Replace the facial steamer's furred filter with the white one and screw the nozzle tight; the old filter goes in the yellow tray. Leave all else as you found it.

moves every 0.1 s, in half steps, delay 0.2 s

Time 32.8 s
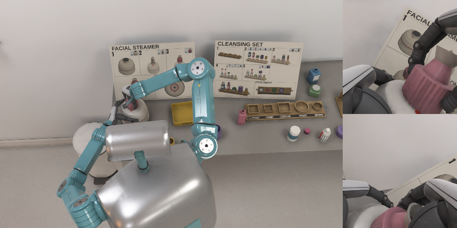C557 R438865511501600500432500573053t515512624i522579625m504579625e523790491 L436881510584534542544501410096t516521618i522388620m504386621e380867400

R504500506500428500500t501534492i499479495
R502500506500432500500e523558512
R502500506498430500500e517582517 Le494494504
R503500508498426500500
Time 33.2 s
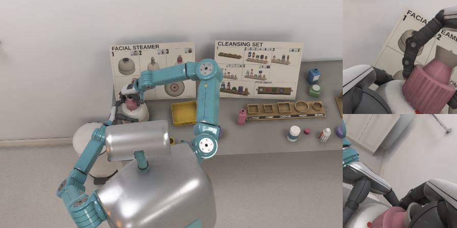C557 R438865511501600501403500526052t515512624i522578625m505579625e529797492 L436881510584534542544501410096t516521618i521387620m504385621e380867401

R501500508498420500500t500533493i499480496
R502502506498408500500t500531493
R500502506498398500500
R500500506500392500500t499530494i498481497m500490498
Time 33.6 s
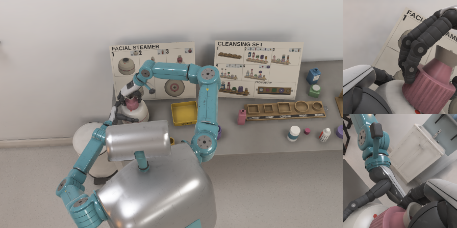C557 R438865511500600500409500458052t517512624i522579625m505579625e525810494 L436881510584534542544501410096t516521619i521387620m504385621e379866401

R500500504500390500500e374512496
R498502504500390498500t498528495
R496502504500398498500 Lt498468506m501516503
R496500502498436498500t497527494
